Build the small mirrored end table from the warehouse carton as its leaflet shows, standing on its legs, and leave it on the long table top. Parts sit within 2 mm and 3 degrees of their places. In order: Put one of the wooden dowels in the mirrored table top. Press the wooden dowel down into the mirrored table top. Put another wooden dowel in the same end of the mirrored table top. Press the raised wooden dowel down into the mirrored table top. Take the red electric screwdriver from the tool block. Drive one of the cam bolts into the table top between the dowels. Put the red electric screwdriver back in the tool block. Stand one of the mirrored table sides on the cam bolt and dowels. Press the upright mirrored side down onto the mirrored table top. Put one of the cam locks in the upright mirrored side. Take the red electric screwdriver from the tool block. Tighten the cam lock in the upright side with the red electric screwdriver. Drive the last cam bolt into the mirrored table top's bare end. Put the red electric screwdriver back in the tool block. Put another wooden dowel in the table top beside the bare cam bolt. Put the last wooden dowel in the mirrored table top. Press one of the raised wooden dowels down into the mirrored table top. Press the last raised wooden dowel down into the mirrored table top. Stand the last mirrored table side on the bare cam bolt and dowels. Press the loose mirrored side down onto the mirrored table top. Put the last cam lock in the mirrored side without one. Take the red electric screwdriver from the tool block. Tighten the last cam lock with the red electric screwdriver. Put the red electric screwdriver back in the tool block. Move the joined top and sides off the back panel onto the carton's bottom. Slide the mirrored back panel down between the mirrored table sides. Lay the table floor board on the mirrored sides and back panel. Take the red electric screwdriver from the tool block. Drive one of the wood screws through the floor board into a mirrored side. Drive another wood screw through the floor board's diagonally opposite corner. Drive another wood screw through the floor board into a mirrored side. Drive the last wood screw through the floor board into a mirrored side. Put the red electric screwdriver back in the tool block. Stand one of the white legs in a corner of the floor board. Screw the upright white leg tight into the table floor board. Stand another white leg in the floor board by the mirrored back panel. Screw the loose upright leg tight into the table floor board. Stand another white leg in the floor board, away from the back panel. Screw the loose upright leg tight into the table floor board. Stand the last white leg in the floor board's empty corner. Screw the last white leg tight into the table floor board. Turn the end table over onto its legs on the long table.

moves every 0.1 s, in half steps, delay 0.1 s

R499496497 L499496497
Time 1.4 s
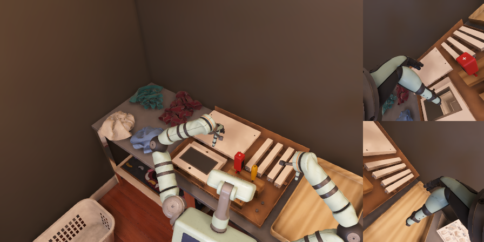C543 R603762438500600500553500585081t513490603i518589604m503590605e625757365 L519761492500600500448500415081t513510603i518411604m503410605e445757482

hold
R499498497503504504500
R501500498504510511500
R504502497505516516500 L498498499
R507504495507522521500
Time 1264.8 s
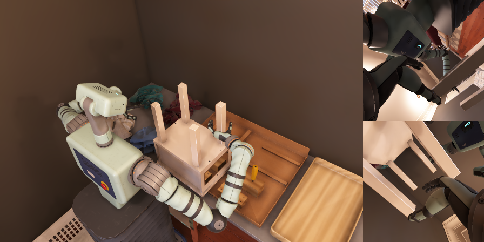C543 R522728482515500599401500515072t512497604i518581605m503582605e508768387 L421734519597501477523500597081t513510603i518412605m503411606e314743540

R498538499e502548505 L498540499499500502500e501542503
R499538497e502548505 L498540499e501542503
R499538497e502546505 L499538497e500540504
R498536499e504546506 L499536497e500540504
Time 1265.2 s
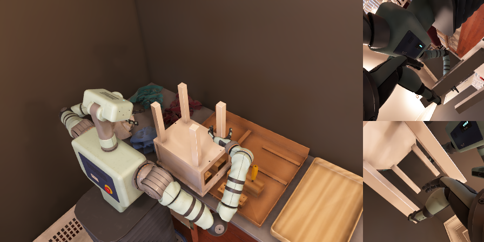C543 R522737482515500599401500515072t512497604i518581605m503582605e508778389 L421744519597502477523501597081t513510603i518412605m503411606e314752541

R498536499e504546506 L498536499e501542503
R499536497e504546506 L498536499e501542503
R497536496e504546504 L497536496e501540503
R496536498e504548506 L497536496e500544504
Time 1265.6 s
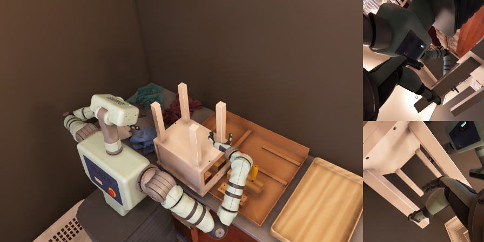C543 R522747482515501599401500515072t512497604i518581605m503582605e509791390 L421754519597502477523501597081t513510603i518412605m503411606e314763542

R499532497501500498500e507546508 L497532496e502544505
R497522496e512540508 L497524496501500498500e502540505
R496512498e508526506 L497514496e503528504
R496502498e502512505 Le502512501
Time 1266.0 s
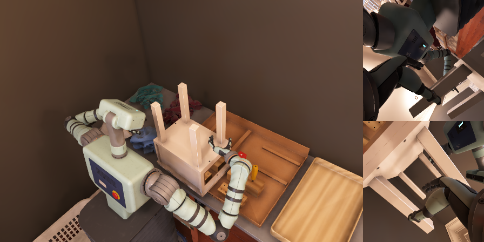C543 R522752481515500599401501515072t512497604i518581605m503582605e511798391 L421759519597502477523501597081t513510603i518412605m503411606e314769542

hold
hold
hold
hold
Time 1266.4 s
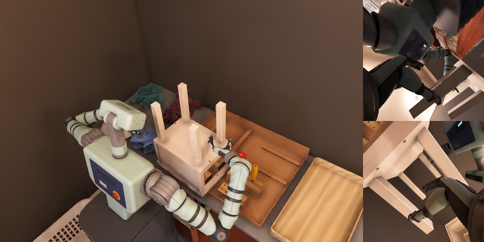C543 R521752481515500599401501515072t512497604i518581605m503582605e511799391 L421759518597501477523500597081t513510603i518412605m503411606e314771542

hold
hold
R499498497
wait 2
R500508509 L509512495t500498501i500502501m500502500
